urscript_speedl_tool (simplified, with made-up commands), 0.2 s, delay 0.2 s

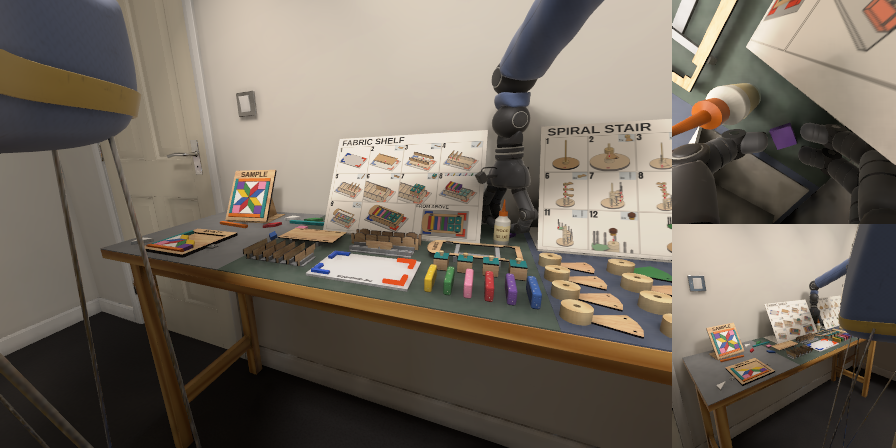R 421 235 736, 5 100 0, -14 1 99, 36, tips 0 -30 158, 15 28 160, -15 29 160. Camera 254, -1 26 97, 100 5 0

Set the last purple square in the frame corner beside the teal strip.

speedl(in_tool([0.002, -0.004, 0.025, 0.00, 0.00, -0.04]), a=5)
rq_move(195)
set_thumb([0.000, 0.000, 0.000])
set_index([0.000, 0.000, 0.000])
set_middle([0.000, 0.000, 0.000])
